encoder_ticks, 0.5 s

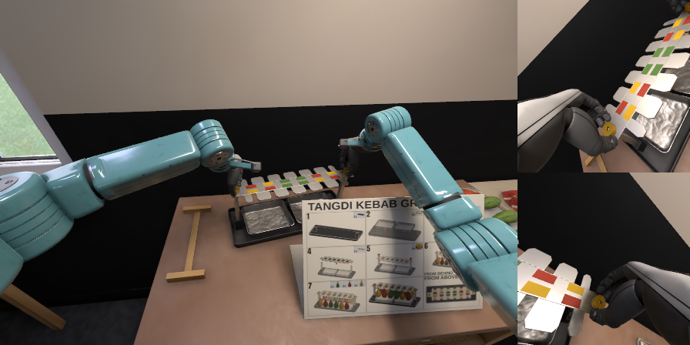R joints 64 29 -26 71 28 -84 21, 662 -346 179, -1 -1 -100, 98 -20 -1, 27, tips 15 26 124, 24 68 126, 7 68 125. L joints 91 14 -84 79 52 -73 59, 606 14 180, -1 0 -100, -99 15 1, 27, tips 15 -26 124, 24 -68 126, 6 -68 125. Torso joints 312. Base. Head -6 36. Camera 153 -8 563, 80 -8 -59, -10 -99 0
2777,2383,1755,2861,2365,1098,2292,27,15,26,124,24,68,126,7,68,125,3080,2203,1096,2944,2643,1212,2725,27,15,-26,124,24,-68,126,6,-68,125,312,0,0,2048,1982,2462

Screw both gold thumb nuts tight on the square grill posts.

2894,2381,1780,2561,2730,1129,1569,4,15,34,124,24,59,126,7,63,125,3109,1997,1059,2703,2602,927,3181,4,15,-34,125,24,-59,126,6,-60,125,312,0,0,2048,1982,2462
